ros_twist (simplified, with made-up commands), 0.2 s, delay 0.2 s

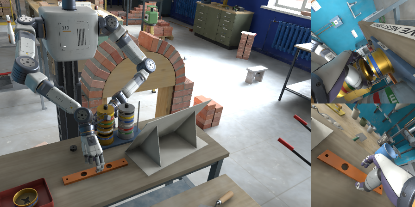R 722 -101 46, 0 0 -100, 100 0 0, 58, tips 15 11 124, 23 83 125, 6 84 125, -10 40 66, -21 39 59. L 537 13 93, 95 -26 -20, 26 96 0, 75, tips 15 -3 124, 21 -93 125, 4 -93 126, -12 -92 122, -26 -92 108. Base. Camera 1555 -395 856, -72 50 -49, 52 85 10

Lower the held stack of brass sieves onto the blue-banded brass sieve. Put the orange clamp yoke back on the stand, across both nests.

right_twist: {linear: {x: 0.001, y: -0.001, z: -0.059}, angular: {x: 0.00, y: 0.00, z: 0.00}}
right_gripper: {position: 0.056}
right_thumb: {thumb_x: -0.001, thumb_y: 0.015, thumb_z: 0.000}
right_index: {index_x: -0.002, index_y: -0.011, index_z: -0.001}
right_middle: {middle_x: 0.000, middle_y: -0.013, middle_z: 0.000}
right_ring: {ring_x: 0.000, ring_y: 0.000, ring_z: 0.000}
right_little: {little_x: 0.000, little_y: 0.000, little_z: 0.000}
left_twist: {linear: {x: 0.000, y: -0.001, z: -0.026}, angular: {x: 0.00, y: -0.03, z: 0.00}}
left_gripper: {position: 0.060}
left_thumb: {thumb_x: 0.000, thumb_y: 0.000, thumb_z: 0.000}
left_index: {index_x: 0.000, index_y: 0.000, index_z: 0.000}
left_middle: {middle_x: 0.000, middle_y: 0.000, middle_z: 0.000}
left_ring: {ring_x: 0.000, ring_y: 0.000, ring_z: 0.000}
left_little: {little_x: 0.000, little_y: 0.000, little_z: 0.000}
cmd_vel: {linear: {x: 0.000, y: 0.000}, angular: {z: 0.00}}
